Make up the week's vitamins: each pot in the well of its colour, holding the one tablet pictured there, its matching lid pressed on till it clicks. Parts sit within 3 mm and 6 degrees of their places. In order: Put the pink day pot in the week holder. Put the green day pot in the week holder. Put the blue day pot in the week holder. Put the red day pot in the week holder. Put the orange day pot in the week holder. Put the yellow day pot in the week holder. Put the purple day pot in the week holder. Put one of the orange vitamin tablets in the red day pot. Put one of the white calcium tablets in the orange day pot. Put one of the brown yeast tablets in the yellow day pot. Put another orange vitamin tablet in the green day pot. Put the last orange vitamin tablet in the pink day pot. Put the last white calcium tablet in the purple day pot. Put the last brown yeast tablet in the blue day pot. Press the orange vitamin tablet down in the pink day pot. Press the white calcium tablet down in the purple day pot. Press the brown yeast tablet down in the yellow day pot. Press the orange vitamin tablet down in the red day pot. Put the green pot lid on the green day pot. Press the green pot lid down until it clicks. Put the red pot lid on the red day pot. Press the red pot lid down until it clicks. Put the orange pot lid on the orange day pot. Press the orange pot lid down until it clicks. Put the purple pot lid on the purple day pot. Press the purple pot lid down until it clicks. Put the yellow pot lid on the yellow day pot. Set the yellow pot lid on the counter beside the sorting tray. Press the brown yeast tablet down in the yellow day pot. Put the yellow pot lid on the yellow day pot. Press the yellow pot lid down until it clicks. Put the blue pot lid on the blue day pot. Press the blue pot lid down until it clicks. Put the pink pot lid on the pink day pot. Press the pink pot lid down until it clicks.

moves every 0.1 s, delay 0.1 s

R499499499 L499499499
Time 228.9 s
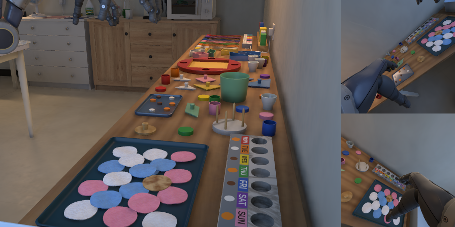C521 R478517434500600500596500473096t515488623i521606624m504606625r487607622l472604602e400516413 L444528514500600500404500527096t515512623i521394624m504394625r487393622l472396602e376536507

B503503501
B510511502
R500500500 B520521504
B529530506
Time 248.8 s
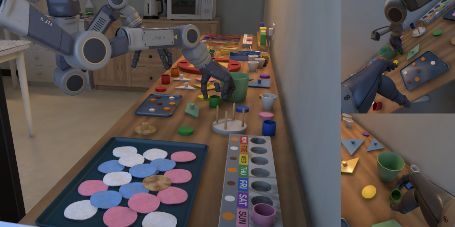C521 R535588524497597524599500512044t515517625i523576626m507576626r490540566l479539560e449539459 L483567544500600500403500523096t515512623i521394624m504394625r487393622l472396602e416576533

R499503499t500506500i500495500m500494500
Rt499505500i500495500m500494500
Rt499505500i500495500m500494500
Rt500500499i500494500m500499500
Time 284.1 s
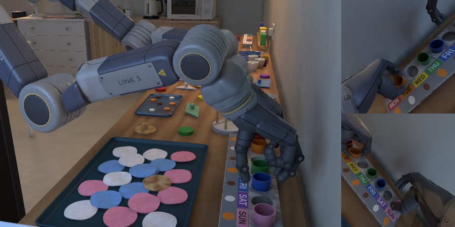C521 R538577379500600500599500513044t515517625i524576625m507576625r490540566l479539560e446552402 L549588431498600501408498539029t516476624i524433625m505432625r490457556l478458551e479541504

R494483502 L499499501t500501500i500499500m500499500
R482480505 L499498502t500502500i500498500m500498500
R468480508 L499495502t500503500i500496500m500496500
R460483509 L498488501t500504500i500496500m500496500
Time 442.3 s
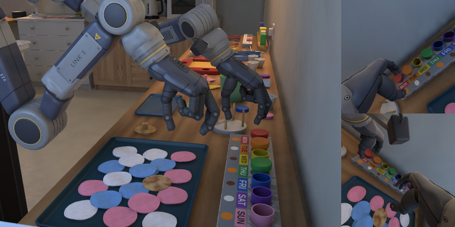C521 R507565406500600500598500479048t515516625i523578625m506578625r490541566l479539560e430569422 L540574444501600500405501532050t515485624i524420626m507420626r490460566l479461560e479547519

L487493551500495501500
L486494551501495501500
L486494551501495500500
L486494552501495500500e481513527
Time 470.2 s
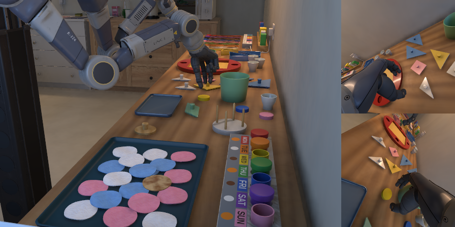C521 R528582543518598491542500591051t515514625i524579625m506580625r490540566l478539560e450558483 L515562618500600500401500487049t515485624i524421625m506421625r490460566l479461560e440567603

hold
R499500499
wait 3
R499498499
R499498500
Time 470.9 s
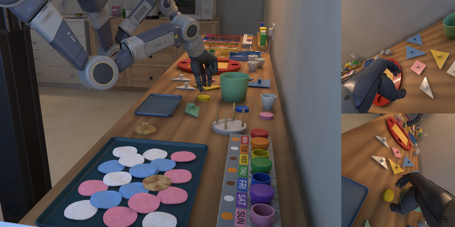C521 R528585544519598492540500592051t515514625i524579625m506580625r490540566l478539560e450558483 L515562618500600500401500487049t515485624i524421625m506421625r490460566l479461560e440567603

hold
hold
hold
R499511499
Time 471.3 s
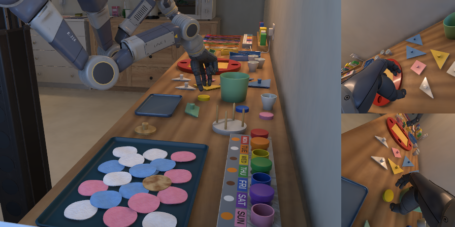C521 R528584544519598492540500592051t515514625i524579625m506580625r490540566l478539560e450558483 L515562618500600500401500487049t515485624i524421625m506421625r490460566l479461560e440567603

R498522499
R498521499
R499514500t500504500i500496500m500496500
R499508500t500505500i500495500m500495500
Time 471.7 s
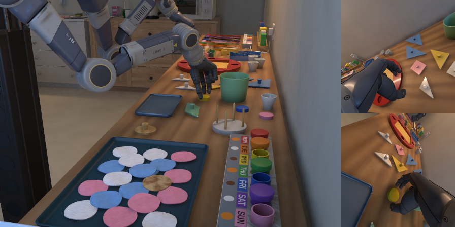C521 R528592544518598492540501592050t515514625i524579625m506580625r490540566l478539560e448560482 L515562618500600500401500487049t515485624i524421625m506421625r490460566l479461560e440567603

Ri500495500m500495500
R498501498500499500500t500504500i500495500m500495500
Rt500504500i500494500m500495500
Rt500504500i500494500m500495500
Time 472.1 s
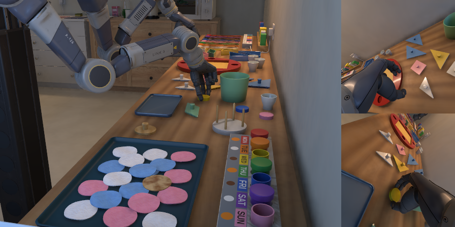C521 R528593544519598492539500592039t515520625i524575626m506573625r490540566l478539560e448560482 L515562618500600500401500487049t515485624i524421625m506421625r490460566l479461560e440567603

R499500499t500499500i500494500m500501500
R499493499500501500500i500493500m500501500
R499483497500503500500t500505499i499498499m500497499
R501469493500505500500t501513498i499498499m500495499r500500498l501500498
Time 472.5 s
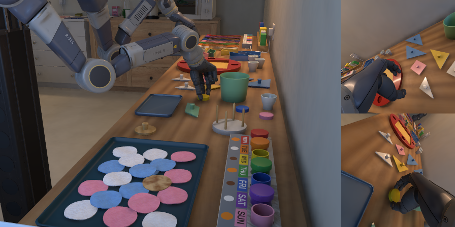C521 R528591544518598492540500592038t515518625i524569626m506573625r490540566l478539560e448560482 L515562618500600500401500487049t515485624i524421625m506421625r490460566l479461560e440567603

R501461487500508500500t501512498r500500497
R503460477500511500500t501508498r500500497l501500497
R505463467500513500500t501507499i499493499r500500497
R506470459500514500500t501508499m500497499r500500497l500500498
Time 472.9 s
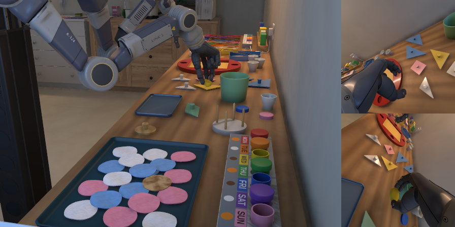C521 R529575536518598490552500585034t515522624i524572626m506570625r490540563l479540557e450558481 L515562618500600500401500487049t515485624i524421625m506421625r490460566l479461560e440567603

R506477455499514500500t501510498i499492498m500496499r500500497l500500498
R507484452499514500500t502512498i499492498r500500497l500501498
R507488451500515500500t502513498i499492498m500496499r500501497l501501498
R507492450500515500500t502511498i499493499l500501498
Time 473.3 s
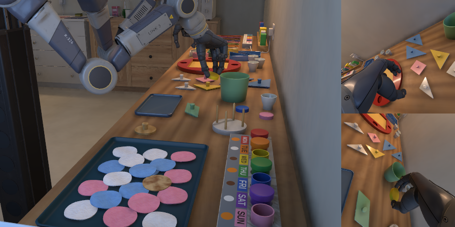C521 R532566515515598486570500572034t515522624i524571626m506570625r490540559l479540554e451559476 L515562618500600500401500487049t515485624i524421625m506421625r490460566l479461560e440567603

R507495450500514500500t501509499i499494499m500497499r500501498l500501498
R508497449499513500500r500501498l500501498
R508499449499513501500e500500492
R507501450500514500500t501509498r499501499
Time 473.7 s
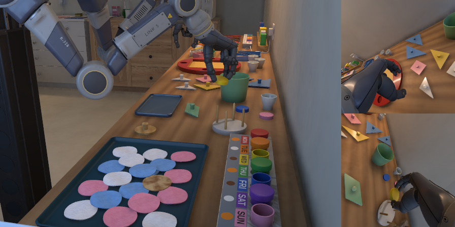C521 R536564493511598483584500555034t515522625i524572626m506570625r490542557l478542552e450560471 L515562618500600500401500487049t515485624i524421625m506421625r490460566l479461560e440567603

R507503450500514500500
R507504450500513500500
R508505449500513500500
R508506450499513500500
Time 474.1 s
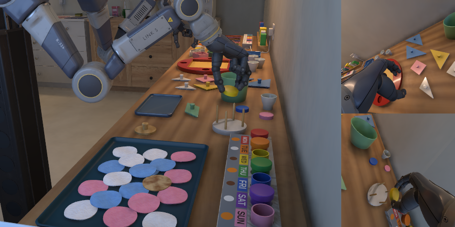C521 R539566470507598481593500536034t515522624i524572626m506570625r490542556l478542551e450560466 L515562618500600500401500487049t515485624i524421625m506421625r490460566l479461560e440567603

R507506450499514499500
R507508450500514499500
R507510450500514500500
R507511451500514500500
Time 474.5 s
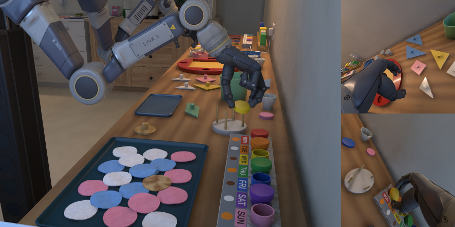C521 R542570448503598480599500515034t515522624i524572626m506570625r490542556l478542551e450559461 L515562618500600500401500487049t515485624i524421625m506421625r490460566l479461560e440567603

R507512451499515500500
R507513453499515499500
R506514457500515499500t501511498i499492498m500496499r500501499
R504513467500515500500t501512498
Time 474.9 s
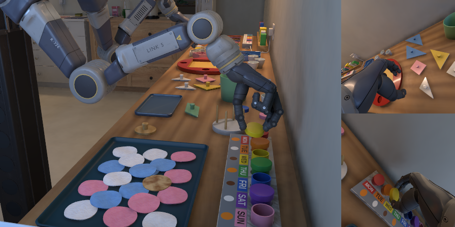C521 R546576426498598480600500492034t515522624i524572626m506570625r490542556l478542551e452557456 L515562618500600500401500487049t515485624i524421625m506421625r490460566l479461560e440567603

R503512479499513500500i499491498m500495498
R501507490499507499500t502513497
Rt501509499i499494499m500497499
hold
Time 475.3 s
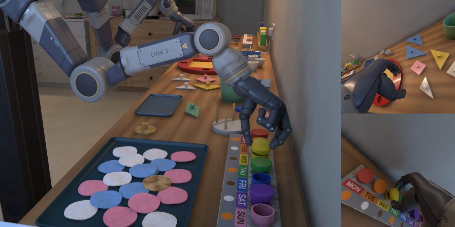C521 R547580418495598480597500478034t515522624i524571625m506570625r490543556l478542551e454555454 L515562618500600500401500487049t515485624i524421625m506421625r490460566l479461560e440567603

R499499500500500500500
hold
R500500499500500501500
R503504498500500508500
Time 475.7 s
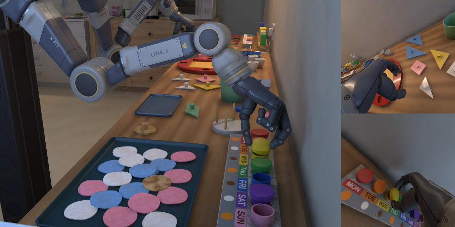C521 R547580418495598480597500477034t515522625i524572626m506570625r490543556l478542551e454555454 L515562618500600500401500487049t515485624i524421625m506421625r490460566l479461560e440567603

R506507497500500514500
R504507498500500510500
R499506500
R494503501t502509498
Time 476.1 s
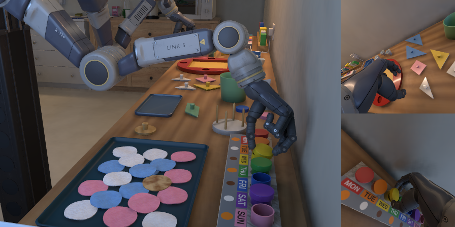C521 R549583418481596480596514477034t514522625i524572626m506570625r490543556l478542551e460548452 L516562618500600500401500487049t515485624i524421625m506421625r490460566l479461560e440567603

R491501502500500497500
R492503501499500493500t502510498i499493499
R495504501498500490500t502509499
R497505500498500492500t502509498i499491498m500495499
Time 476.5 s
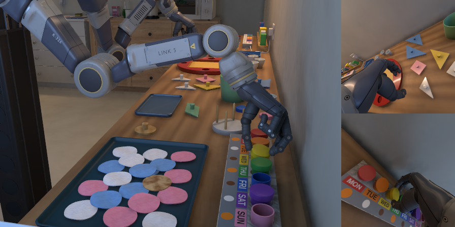C521 R547583418489597478597506477034t515523624i524572626m506571625r490543556l478542551e456552453 L515562618500600500401500487049t515485624i524421625m506421625r490460566l479461560e440567603

R499505500499500496500t502511498
Rt502512498i499491498m500495499
hold
hold
R499503499
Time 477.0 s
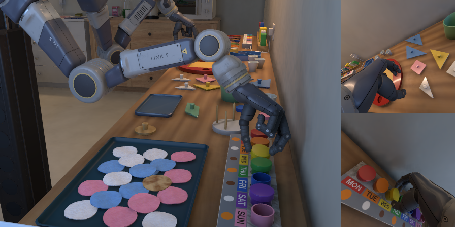C521 R547583418494597476597500477033t514522624i524571625m506569625r490543556l478542551e453556455 L515562618500600500401500487049t515485624i524421625m506421625r490460566l479461560e440567603

R499501499
R499498499
R499495499
R499491499t503511498i499493499m500497499
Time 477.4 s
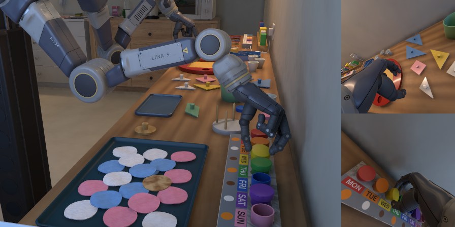C521 R547583418494597477597501477034t514522624i524571625m506569625r490543556l478542551e453556454 L515562618500600500401500487049t515485624i524421625m506421625r490460566l479461560e440567603

R499489500t503509498i499494499m500498499
R499493500t502509498
hold
hold
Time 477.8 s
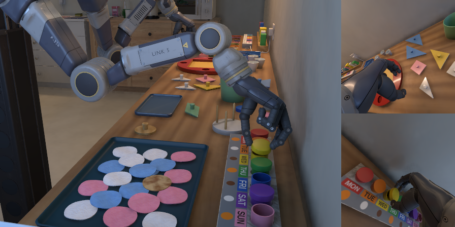C521 R547580418494597477597500477034t516522624i524572626m506569625r490543556l478542551e454555454 L515562618500600500401500487049t515485624i524421625m506421625r490460566l479461560e440567603

R499499501495500499500
R499498502490500498500
R498498502488500498500
R498499502489500498500
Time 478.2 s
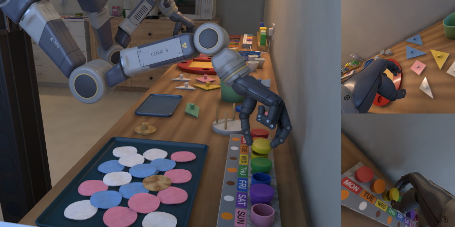C521 R547580418496594467597497477034t516522624i524572626m506569625r490543556l478542551e453557455 L515562618500600500401500487049t515485624i524421625m506421625r490460566l479461560e440567603

R499499501493500499500
R499500500
Rt500509498
hold
